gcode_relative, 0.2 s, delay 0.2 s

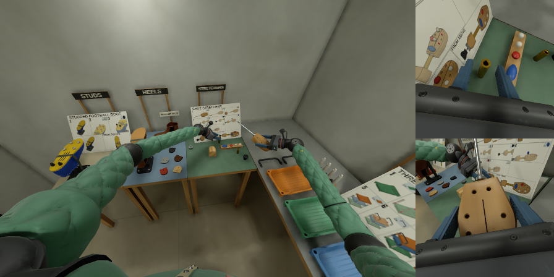R 888 -241 185, 39 88 -27, 91 -41 0, 88. L 1015 47 72, 39 -70 -60, -87 -49 0, 42. Base. Camera 150 10 825, 74 11 -67, 14 -99 0

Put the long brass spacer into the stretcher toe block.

T1 G91 G1 X0.0 Y0.0 Z0.0 A0.0 B0.0 C0.0 S77.7
T2 G91 G1 X1.7 Y-4.2 Z-10.8
